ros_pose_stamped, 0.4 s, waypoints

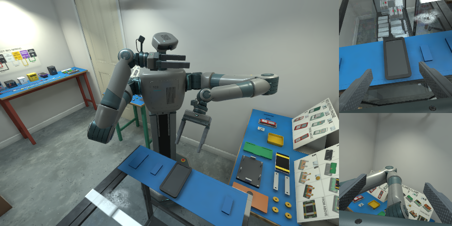R 372 70 481, 12 99 -7, 99 -12 4, 128. L 555 49 131, 53 -45 -72, -65 -76 0, 103. Base. Camera 1091 -116 688, -83 12 -55, 16 99 -2
right_pose: {position: {x: 0.3718, y: 0.0699, z: 0.4814}, orientation: {x: -0.539, y: -0.495, z: -0.520, w: 0.440}}
right_gripper: {position: 0.1280}
left_pose: {position: {x: 0.5548, y: 0.0493, z: 0.1309}, orientation: {x: 0.870, y: -0.322, z: 0.350, w: 0.128}}
left_gripper: {position: 0.1032}
base: {forward: 0.0000, left: 0.0000, turn_left: 0.000}

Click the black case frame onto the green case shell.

finished: true
